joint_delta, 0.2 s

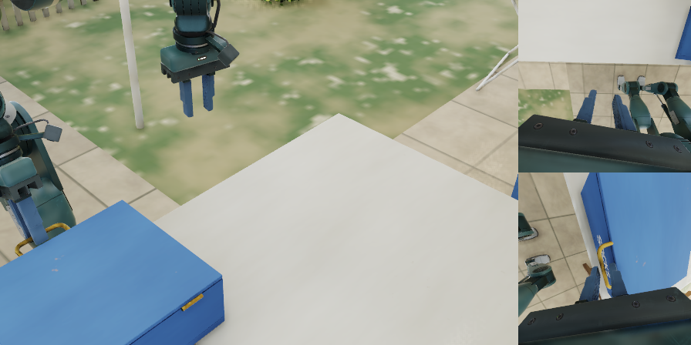R joints 80 14 -106 123 -132 90 23, 345 -6 101, 43 0 -91, 90 2 43, 18. L joints 105 89 -113 131 85 -84 31, 308 352 159, -1 0 -100, -20 -98 0, 30. Torso joints 429. Base. Camera 1096 -268 768, -57 56 -61, 70 71 0

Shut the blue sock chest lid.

R515495534522548527509516 B500500500
